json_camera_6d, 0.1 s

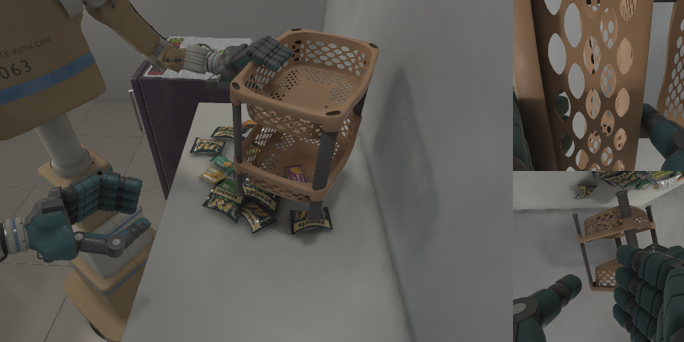R -251 81 693, 81 -15 57, -46 -76 45, 42, tips 0 -35 180, 43 32 184, 14 32 184, -14 32 184, -43 32 184. L 57 -261 945, 90 28 -34, 3 74 67, 81, tips 0 58 180, 43 -49 183, 14 -49 183, -14 -49 183, -43 -49 183. Camera 892, -1 -72 -69
{"right": {"position": [-0.251, 0.081, 0.693], "rotation": [-0.369, 0.628, 0.685, -0.460, -0.764, 0.452], "gripper": 0.042, "thumb": [0.000, -0.035, 0.180], "index": [0.043, 0.032, 0.184], "middle": [0.014, 0.032, 0.184], "ring": [-0.014, 0.032, 0.184], "little": [-0.043, 0.032, 0.184]}, "left": {"position": [0.057, -0.261, 0.945], "rotation": [-0.445, 0.611, -0.655, 0.026, 0.739, 0.673], "gripper": 0.081, "thumb": [0.000, 0.058, 0.180], "index": [0.043, -0.049, 0.183], "middle": [0.014, -0.049, 0.183], "ring": [-0.014, -0.049, 0.183], "little": [-0.043, -0.049, 0.183]}}

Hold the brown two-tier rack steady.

{"right": {"position": [-0.252, 0.081, 0.693], "rotation": [-0.368, 0.627, 0.686, -0.460, -0.764, 0.452], "gripper": 0.042, "thumb": [0.000, -0.035, 0.180], "index": [0.043, 0.032, 0.183], "middle": [0.014, 0.033, 0.184], "ring": [-0.014, 0.033, 0.184], "little": [-0.043, 0.032, 0.183]}, "left": {"position": [0.079, -0.289, 0.973], "rotation": [-0.318, 0.645, -0.695, 0.054, 0.744, 0.666], "gripper": 0.067, "thumb": [0.000, 0.043, 0.179], "index": [0.043, -0.047, 0.183], "middle": [0.014, -0.047, 0.183], "ring": [-0.014, -0.047, 0.183], "little": [-0.043, -0.048, 0.183]}}
